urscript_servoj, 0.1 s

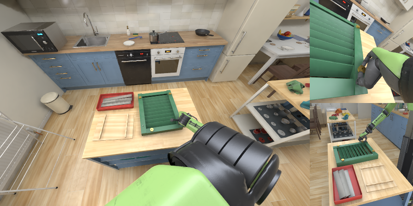R joints -23 38 97 -55 71, 335 -447 54, 0 0 -100, 65 -76 0, 10, tips 18 30 107, 17 65 108, 6 44 71, -10 41 64. Torso joints 920. Base. Head -35 52. Camera 111 -43 818, 51 -35 -79, -57 -82 0
servoj([-0.4055, 0.6700, 1.6981, -0.9608, 1.2443])
rq_move(229)
set_thumb([0.018, 0.030, 0.107])
set_index([0.017, 0.065, 0.108])
set_middle([0.006, 0.044, 0.071])
set_ring([-0.010, 0.041, 0.064])
set_torso([0.920])
set_base([0.000, 0.000, 0.0000])
set_head([-0.6093, 0.9061])

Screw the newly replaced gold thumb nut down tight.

servoj([-0.4021, 0.6678, 1.6969, -0.9624, 1.2419])
rq_move(219)
set_thumb([0.019, 0.027, 0.106])
set_index([0.017, 0.068, 0.108])
set_ring([-0.010, 0.041, 0.063])
set_base([0.000, 0.000, 0.0005])
set_head([-0.6082, 0.9060])
